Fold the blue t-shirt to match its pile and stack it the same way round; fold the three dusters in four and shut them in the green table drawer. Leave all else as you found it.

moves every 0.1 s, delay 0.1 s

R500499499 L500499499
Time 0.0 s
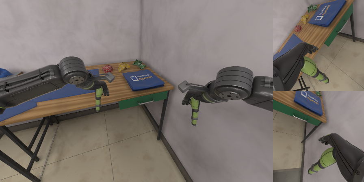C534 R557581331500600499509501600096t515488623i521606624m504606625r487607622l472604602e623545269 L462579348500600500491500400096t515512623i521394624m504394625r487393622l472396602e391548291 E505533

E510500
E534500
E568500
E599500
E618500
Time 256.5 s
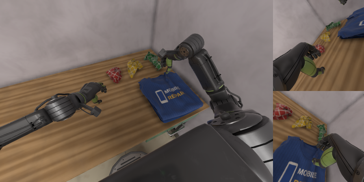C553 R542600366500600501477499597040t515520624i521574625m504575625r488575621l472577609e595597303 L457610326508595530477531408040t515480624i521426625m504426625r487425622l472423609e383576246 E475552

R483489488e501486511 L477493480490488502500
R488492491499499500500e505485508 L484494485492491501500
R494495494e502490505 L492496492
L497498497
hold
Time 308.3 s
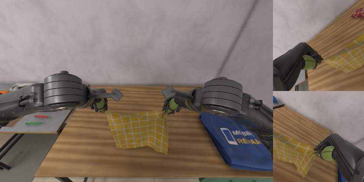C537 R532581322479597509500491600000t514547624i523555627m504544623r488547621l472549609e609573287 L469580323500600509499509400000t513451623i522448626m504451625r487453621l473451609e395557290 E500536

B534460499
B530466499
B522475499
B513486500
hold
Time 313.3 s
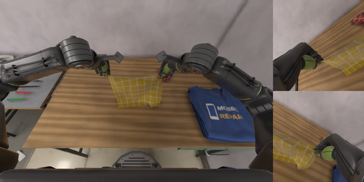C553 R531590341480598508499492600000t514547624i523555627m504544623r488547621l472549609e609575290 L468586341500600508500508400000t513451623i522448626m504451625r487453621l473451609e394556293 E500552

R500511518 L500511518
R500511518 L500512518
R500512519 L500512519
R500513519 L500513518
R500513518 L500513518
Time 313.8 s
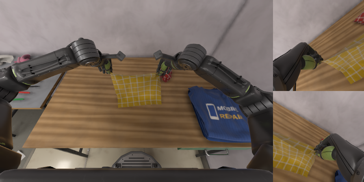C553 R531596352480598508499492600000t514547624i523555627m504544623r488547621l472549609e606578290 L468593352500600508500508400000t513451623i522448626m504451625r487453621l473451609e397560295 E500552

R500513517 L499514518
R501514517 L499514517
R500514517e496503502 L500514516
R500514517 L500515516
R500514517 L500515516
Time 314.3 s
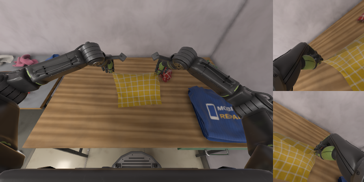C553 R531604362480598508499492600000t514547624i523555627m504544623r488547621l472549609e603581291 L468601362500600508500508400000t513451623i522448626m504451625r487453621l473451609e400564297 E500552

R500515516 L500515516
R500515515 L500515516
R500516515 L499516515
R500517515 L500516514
R500517515 L500517514
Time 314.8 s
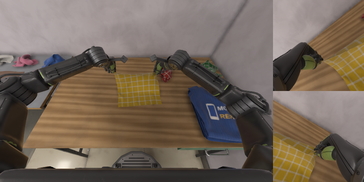C553 R531613371480598508499492600000t514547624i523555627m504544623r488547621l472549609e599584293 L468610371500600508500508400000t513451623i522448626m504451625r487453621l473451609e403568298 E500552

R501515514 L500516514
R500512511 L499513511
R500509507 L499509507
R500505503 L500504503
L500500500
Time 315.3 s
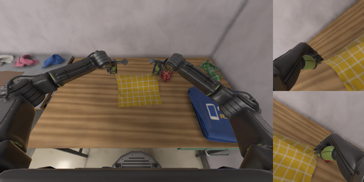C553 R531621378480598508499492600000t514547624i523555627m504544623r488547621l472549609e595586294 L468618378500600508500508400000t513451623i522448626m504451625r487453621l473451609e407572299 E500552

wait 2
L500499499
hold
R500498499 L500498499
R501497500
L500497500
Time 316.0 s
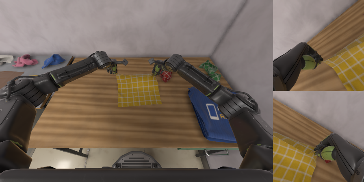C553 R531622378480598508499492600000t514547624i523555627m504544623r488547621l472549609e595586294 L468619378500600509500509400000t513451623i522448626m504451625r487453621l473451609e407572300 E500552

hold
hold
hold
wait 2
R500499496501500500500 L500500494
R501500492501499500500 L502501489501499500500
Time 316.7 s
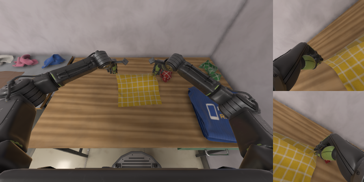C553 R531622379480598508499491600000t514547624i523555627m504544623r488547621l472549609e595586294 L468618379501600509500509400000t513451623i522448626m504451625r487453621l473451609e408572300 E500552

R501502488502498499500 L503503484502498500500
R502503485503498498500 L505504480503498500500
R502504484503497498500 L505506478503497501500e495505495
R502505484502497498500 L504506478503497501500e496504496
R502505484 L503506479
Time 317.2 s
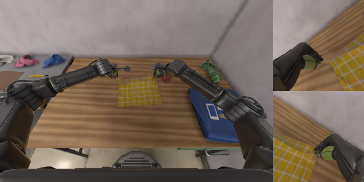C553 R532623372482598512495487599000t514547624i523555627m504544623r488547621l472549609e599588290 L470621370499599513505513401000t513451623i522448626m504451625r487453621l473451609e405574297 E500552

R501506484500499498500 L503507479500499500500
R502506484499500498500e506499495 L503507479
R502507483498500498500 L503508479
R502507483498500498500 L503508478
R501508483498499497500 L503508479500499500500
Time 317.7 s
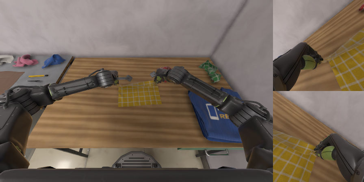C553 R534628364485598511494488599000t514547624i523555627m504544623r488547621l472549609e603589286 L472625359499599514506514401000t513451623i522448626m504451625r487453621l473451609e403577295 E500552

R501508484 L503509480
R502508484499500498500 L503509481
R502508485498500497500 L502509481
R501507486498500497500 L502509482499500500500
R501508485497500498500 L502509482e499504497
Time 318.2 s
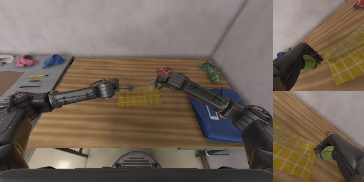C553 R535632356489599508493492599000t514547624i523555627m504544623r488547621l472549609e605591283 L473630349499599514507514401000t513451623i522448626m504451625r487453621l473451609e401582292 E500552

R501509484497500498500 L502509482499500500500e499503498
R501509485497500497500 L502509482499500500500
R502508486497500497500 L502510483498500500500
R501508488497500498500 L501509486
R501509490497500498500 L501509489499500500500
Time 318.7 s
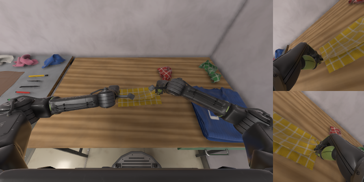C553 R536637348494600502493497600000t514547624i523555627m504544623r488547621l472549609e606592281 L474636340499599512507512401000t513451623i522448626m504451625r487453621l473451609e401584290 E500552

R500509493498500497500 L501510492
R499508497499500497500 L501509495499500500500
R499508499 L500509497
R500508499500500499500 L499509498499500500500
R500509499500500498500 L499509498499500500500
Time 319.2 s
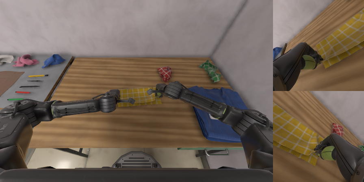C553 R536642346498600500493500600000t514547624i523556627m504544623r488547621l472549609e605594281 L474641337499599510507510401000t513451623i522448626m504451625r487453621l473451609e401587288 E500552

R500509500 L500508499499500500500
R500507500 L500506499
R500504500501500499500 L500504499
L500502499
hold
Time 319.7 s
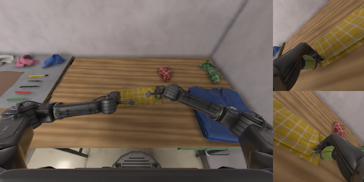C553 R536646346500600500493500600000t514547624i523556627m504544623r488547621l472549609e604596280 L474645337500600509507509401000t513451623i522448626m504451625r487453621l473451609e401589287 E500552

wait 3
R500499499t507538477 Lt507467479i496525488
R500499498t505525486i497482491m501500498r499506501l499505501 L500498498t505479487i497516492m501504496r500494501l498495501
R500499497t502498498i498500498m500514502r499517502l499515501 L500498497t502505499i499498498m500487501r499484501l498484501
R500498496t502482500i498513499m499525503r500520501l500523500 L499498496t501524502i499483499m500483501r500481501l500478500
R500498496t501475501i498516499m500519502r501514500l501517500 L499499496t502528503i499481500m500483500r501488500
R500498496t500474501i499514498m501518500r501508499l501508499e502497501 L500499496t503525502i498482500r501491499l501492499
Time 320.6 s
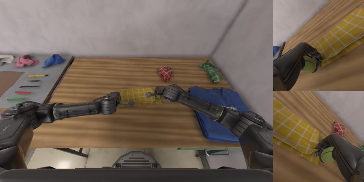C553 R536646345500600500493500600009t515539623i521563626m503562625r487565623l471567610e604596280 L474645336500600509507509401011t514464623i522439625m504437626r487436622l471433610e401589287 E500552

R500498496t500488501i500505499m501506500r500505499l501503499 L500498496t501509500i499493500r500494499l501497499
R500498496t500497500i500499500 L500498496t500501500i499499500
R500498496t500502501 L500498496t499497500i500502500
R500498496t500502500m500499500 L500498496
Ri500498500 L500498497
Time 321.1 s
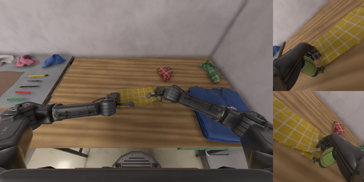C553 R536646344500600500493500600034t515523624i521571625m504571625r488571622l472573609e605595280 L474645334499600509507509401033t515478624i521429625m504430625r487429621l473428609e401589287 E500552

R500498498 L500498498e500496502
R500496499 L500496499
R500493499 L500493500
R500490499 L500490499
R499486499 L500486499
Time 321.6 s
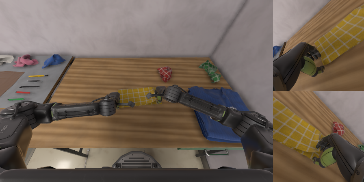C553 R536644343500600500493500600032t515523624i521570625m504570625r488571622l472573609e606595280 L474643334499600509507509401032t515477624i521429625m504430625r487429621l473428609e401588287 E500552

R499480499 L500481499
R500477499i500501500 L500476499
R500475499 L500474499
R500476499 L500477499
R500485499 L500485500
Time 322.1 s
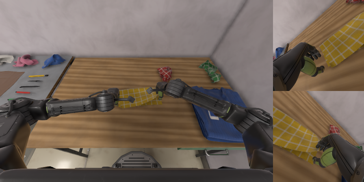C553 R536633343500600500493500600032t515523624i521570625m504570625r488571622l472573609e606592282 L474632334500600509507509401032t515477624i521429625m504430625r487429621l473428609e400585289 E500552

R500494499m499501500
hold
hold
Rm501500500
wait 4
R499501498
R498503498m500499500
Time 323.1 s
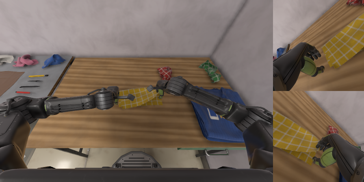C553 R536631343500600500493500600032t515523624i521571625m504571625r488571622l472573609e607590283 L474630334499600509507509401032t515477624i521429625m504430625r487429621l473428609e400584289 E500552

R496505497
R495507496i500499500
R496508495
R497508495m499500500
R498508496
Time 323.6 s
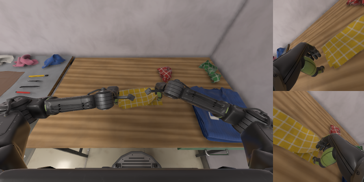C553 R534635342500600500493500600032t515523624i521570625m504570625r488571622l472573609e605592282 L474630334499600509507509401032t515477624i521429625m504430625r487429621l473428609e400584289 E500552

R498508496
R499508496
R500508497500500500500i500501500m501500500
R501509497e501500499
R501509496
